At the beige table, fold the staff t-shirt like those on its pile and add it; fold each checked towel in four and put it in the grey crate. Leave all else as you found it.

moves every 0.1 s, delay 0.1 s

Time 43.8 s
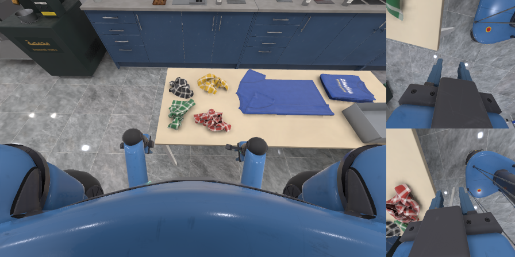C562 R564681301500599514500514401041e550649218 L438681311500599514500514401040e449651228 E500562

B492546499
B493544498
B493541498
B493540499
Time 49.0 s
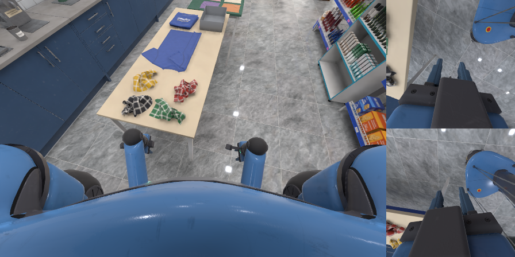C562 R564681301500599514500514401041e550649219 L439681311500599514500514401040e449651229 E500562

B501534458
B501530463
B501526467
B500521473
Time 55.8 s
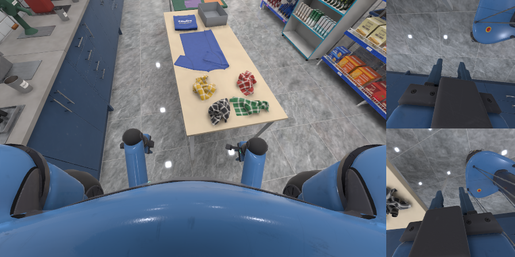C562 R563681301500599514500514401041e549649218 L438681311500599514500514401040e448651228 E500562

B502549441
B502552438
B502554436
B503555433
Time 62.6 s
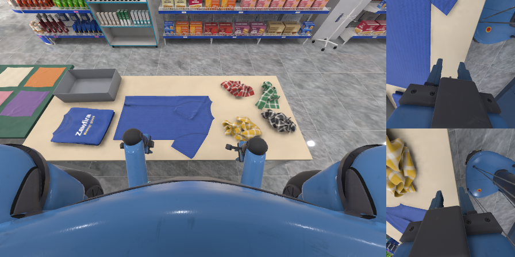C562 R564681301500599514500514401041e550649218 L439681311500599514500514401040e449651228 E500562

B509555500
B509551500
B509548500
B508546500
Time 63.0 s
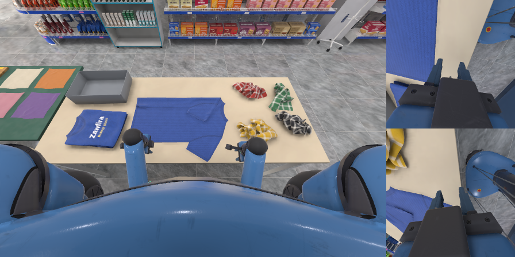C562 R564681301500599514500514401041e550649218 L439681311500599514500514401040e449651228 E500562

B507543500
B507539500
B507536500
B506532500
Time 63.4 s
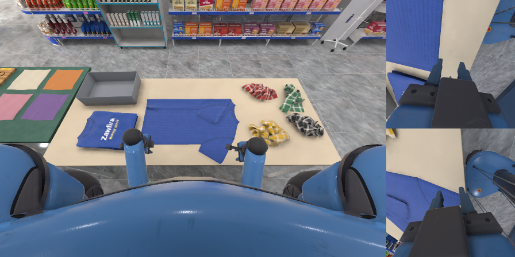C562 R564681301500599514500514401041e550649218 L439681311500599514500514401040e449651228 E500562

B505528500
B504524500
B504521500
B503517500
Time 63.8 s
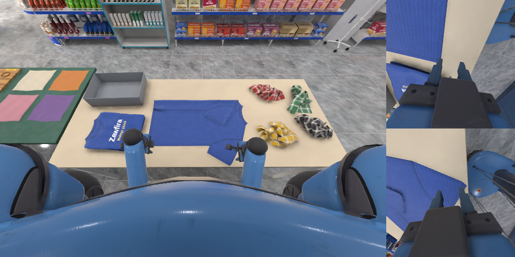C563 R564681301500599514500514401041e550649218 L439681310500599514500514401040e449651228 E500562

B502513500
B501509500
hold
hold
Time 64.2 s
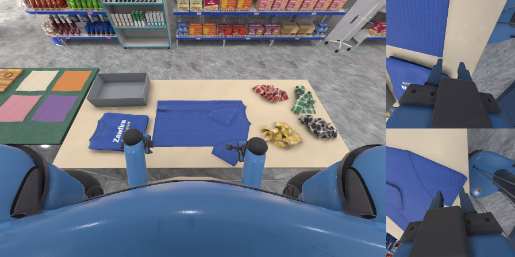C562 R564681301500599514500514401041e550649218 L439681310500599514500514401040e449651228 E500562

hold
R500505499499500500500 L500504505499500500500
R497510498498500500500 L497510511497500500500
R494515497496500500500 L495515516496500500500
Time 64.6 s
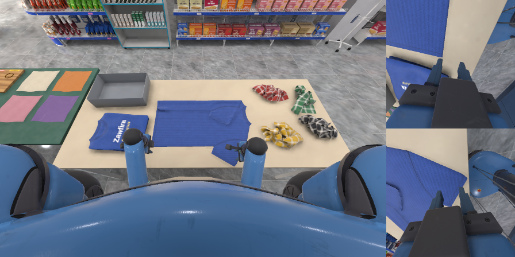C562 R563682301500599513500513401041e549649219 L438682312500599514500514401040e448652230 E500562

R493519497495500500500 L495519520495500500500
R493521496495500500500 L496520522495500500500
R494521496495500500500 L496520522495500501500
R494521495495500500500 L496521521495499501500
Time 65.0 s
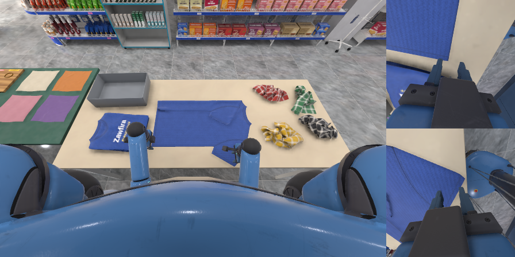C562 R561690299500600507500507400041e551649218 L437690320500600506500506400040e447653240 E500562

R495521496495500500500 L497521519496499500500
R496519498 L498518511498500500500
R498516500 L499515503
R500512499 L500512500
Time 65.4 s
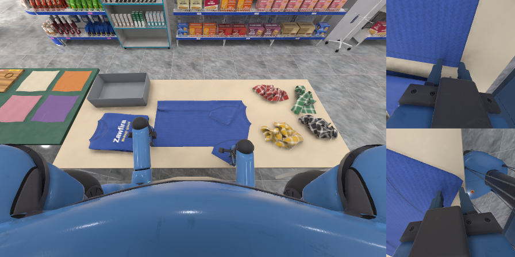C562 R558699298500600500500500400041e552649218 L435699327500600500501500400040e446653249 E500562

R501509499 L500509499
L500505499
R500503500
R500503500
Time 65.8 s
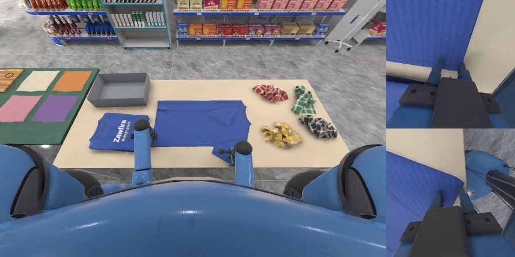C562 R559703298500600500500500400041e552649219 L435703328500600500501500400040e446653249 E500562

hold
R500503500500500500497 L500501500499500500497
hold
R500503501 L500501501
R500503502 L500501502500500500500
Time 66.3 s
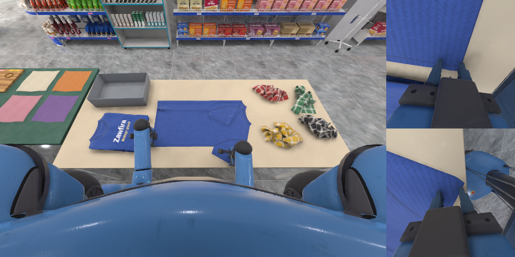C562 R558703298500600500500500400041e553649219 L435703328500600500500500400040e446653249 E500562

R500503502500500500497 L500501502500500500497
R500503503 L500501502500500500497
R500503502500500501497 L500501503
R500503502 L501501502500500500497
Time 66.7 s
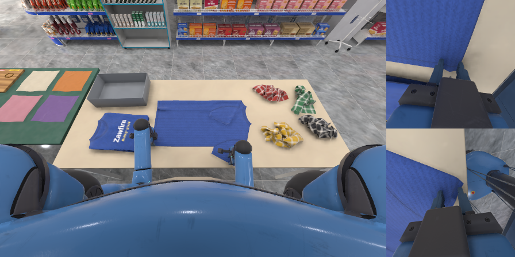C562 R558703299500600500500500400035e553649220 L435703328500600500500500400034e446653250 E500562

R500503502500500500497 L501501502
R500503502 L500501502499500500497
R500503502500500500497 L500501502
R500503502 L500501502500500500497
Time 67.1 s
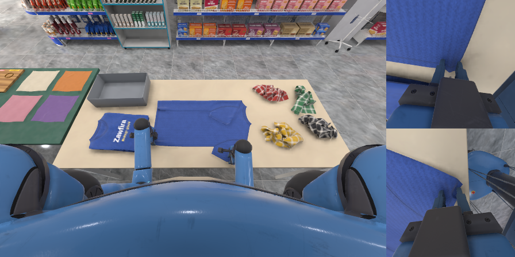C562 R558703299500600500500500400030e553649220 L435703329499600500500500400028e446653251 E500562

R500503502500500500497 L500501502
R500503503 L500501502500500500497
R500503502500500500497 L500501502
R500503502 L501501502499500500497
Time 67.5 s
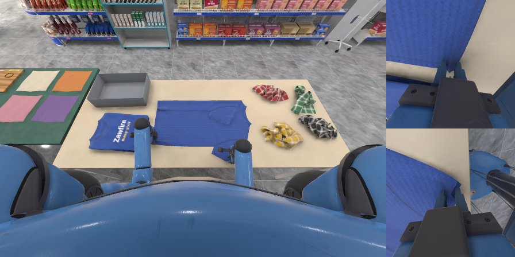C562 R558703300500600500500500400024e553650221 L435703330499600501500501400022e446653251 E500562

R500503502500499500497 L501501502
R500503503 L500501502500500500497
R500503503500500501497 L500501502
L500501502500500500497
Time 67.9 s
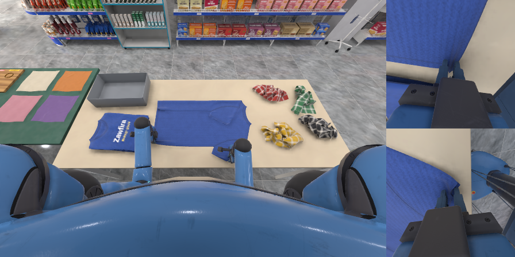C562 R558703301500600500501500400019e553650222 L435703331499600500500500400016e446653252 E500562

R500503502500500500497 L500501503
L500501502500500500497
R500503502500500500497 L500501502
L500501502499500500497
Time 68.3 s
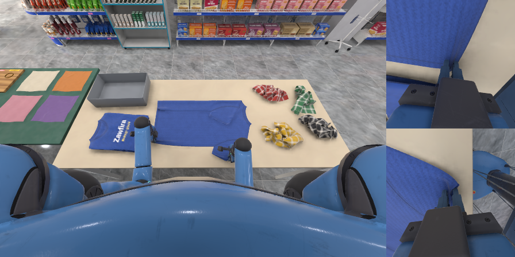C562 R558703302500600499501499400014e553650223 L435703331499600501500501400011e446653253 E500562

R500503501501500500497
L501501500500500500497
R500503500500500500497
L500501500
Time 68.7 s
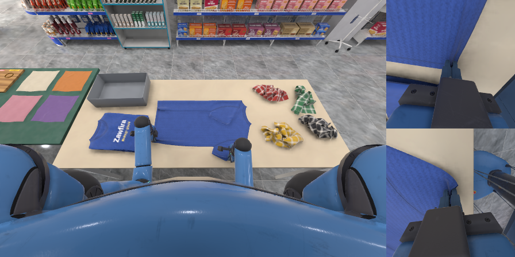C562 R558703302500600500500500400008e553650222 L435703332499600500501500400005e446652253 E500562

hold
hold
hold
R500503500500500500490
hold
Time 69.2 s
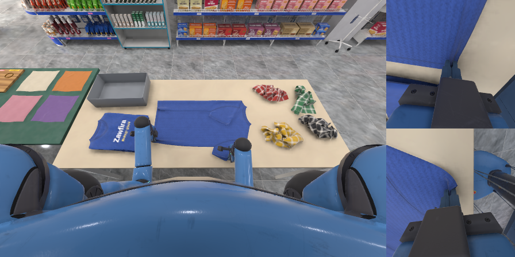C562 R558703302500600500500500400004e553650222 L435703332499600500501500400005e446652253 E500562

hold
R500497503 L500499502
R500491507502500500500 L500496503
R500483513504500500500 L500493505501500500500
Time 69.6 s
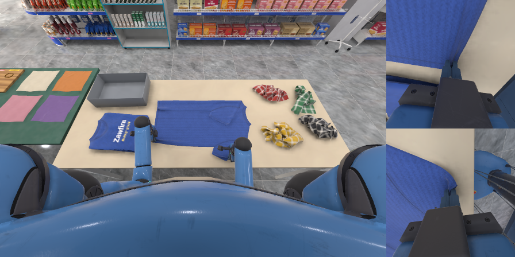C562 R558702303500600501500501400004e553650223 L435703332499600500501500400005e445652253 E500562

R500477517504500500500 L500490506
R500476520505500500500 L500490506501500500500
R500477522506500500500 L500492507
R500478523506500500500 L500492508501500500500
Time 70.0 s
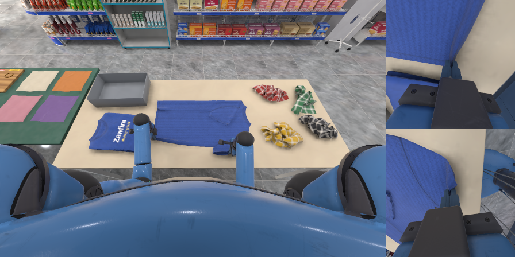C562 R558692311500600508500508400004e553651227 L435699334499600502501502400005e445652255 E500562

R500479522506500500500 L500492508502500500500
R500479522506500500500 L500492508
R500478523507500500500 L500491508501500500500
R500478523507500500500 L500491508501500500500
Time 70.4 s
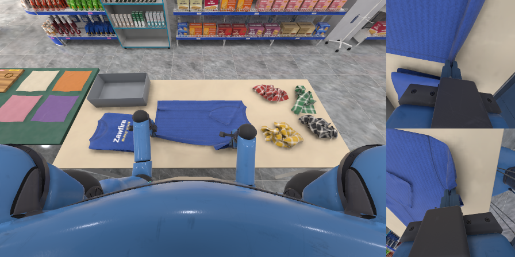C562 R558683321500598517500517402004e554652235 L435695338499600504501504400005e445652258 E500562

R500479523506500500500 L500492508
R500480524506500500500 L500493508502500500500
R500480525507500500500 L500492509
R500481525508500500500 L500492509
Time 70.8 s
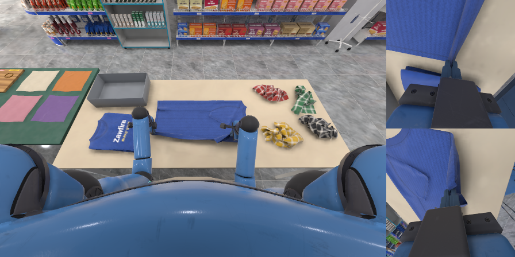C562 R558673331500596527500527404004e554653243 L435692342499600506501506400005e445651261 E500562

R500483526508500500500 L500494509501500500500
R500485528508500500500 L500494509502500500500
R500487529507500500500 L500494510
R500492528 L500497510
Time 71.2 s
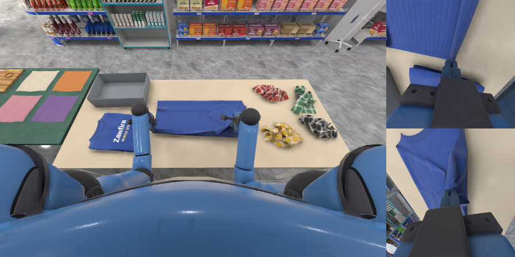C562 R558666344500593538500538407004e555653252 L435689346499600508501508400005e444651264 E500562

R500498528 L500500510
R500504528498500500500 L500501510
R500508527495500500500 L500502509499500500500
R500510526494500500500 L500503509
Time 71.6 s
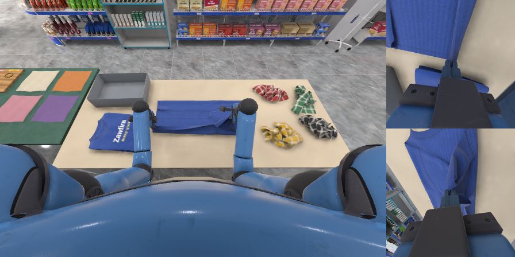C562 R558666356500593537500537407004e555651263 L435689350499600507501507400005e444649269 E500562

R500512525495500500500 L500504509499500500500
R500515524496500500500 L500505509
R500517523496500500500 L500505508499500500500
R500517523495500500500 L500506507
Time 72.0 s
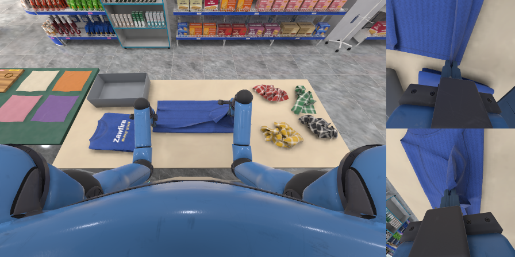C562 R558672367500596529500529404004e555647275 L435691355499600505501505400005e443648273 E500562

R500517522495500500500 L500506508499500500500
R500518522496500500500 L500506508499500500500
R500519521496500500500 L500507507499500500500
R500519520496499500500 L500507507499500500500
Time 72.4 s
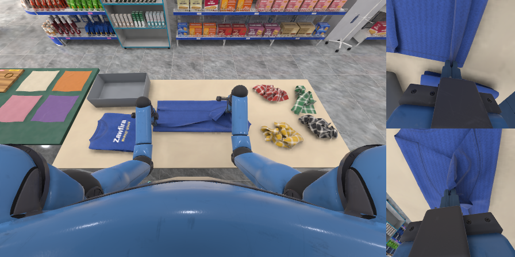C562 R558681378500598521500521402004e556643286 L435694358499600503501503400005e443647277 E500562

R500520520496499500500 L500506507499500500500
R500520520496500500500 L500507507499500500500
R500520520497501500500 L499507507499500500500
R499521520497500500500 L499507507
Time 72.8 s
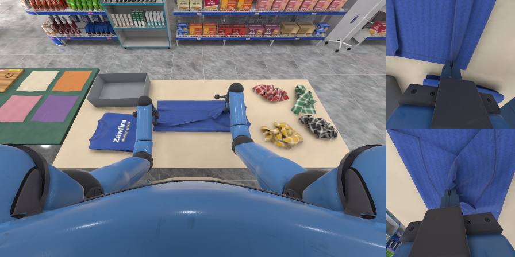C562 R558690387500599514501514401004e556636297 L435697361499600501501501400005e443645281 E500562

R499521518496500500500 L500507506499500500500
R500516514497500500500 L500506505
R501511510 L500504504
R501506505500500500500
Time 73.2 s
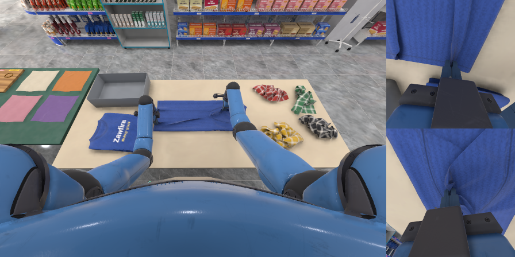C563 R558699394500600509501509400004e556626309 L435700364499600500501500400005e443644284 E500562

hold
hold
hold
hold
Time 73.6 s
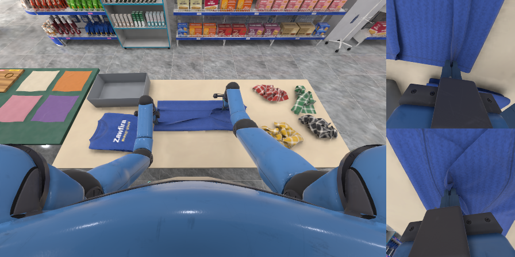C562 R558700395500600509500509400004e556623312 L435700364499600500501500400005e443643285 E500562

hold
hold
hold
R500500500499500500536 L500500500500500500535
hold
